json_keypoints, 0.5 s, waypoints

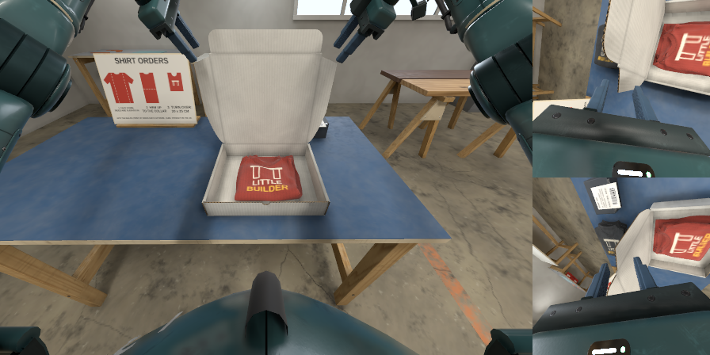R 685 -196 361, 46 35 -81, -87 -1 -50, 43. L 691 197 360, 46 -35 -82, -87 -1 -49, 43. Base. Head 0 42. Camera 113 0 424, 74 0 -67, 0 -100 0
{"right": {"points": [629.5, -237.7, 458.5, 712.4, -195.5, 376.4, 658.0, -196.1, 345.1]}, "left": {"points": [635.2, 238.8, 458.2, 663.2, 196.3, 345.2, 717.8, 197.2, 375.7]}, "base": [0.0, 0.0, 0.000], "head": [0.001, 0.733]}

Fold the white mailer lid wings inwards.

{"right": {"points": [635.6, -236.3, 445.9, 718.8, -194.4, 363.9, 664.4, -194.9, 332.5]}, "left": {"points": [640.8, 237.3, 446.5, 669.3, 195.5, 333.3, 723.8, 196.3, 364.0]}, "base": [0.0, 0.2, 0.000]}
